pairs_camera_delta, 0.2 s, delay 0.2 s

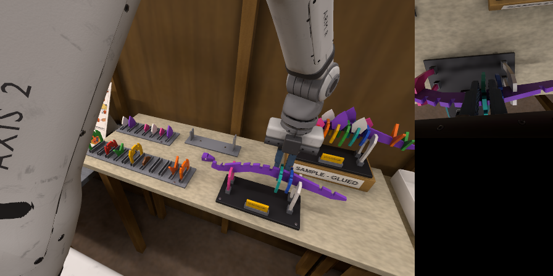R 188 71 491, -1 80 60, 93 23 -29, 13. Base. Camera 471, 1 -79 -61

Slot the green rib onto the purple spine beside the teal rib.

position x=-10 y=-42 z=-28 grip=+8 | base forward=+0 left=+0 turn_left=+0.0
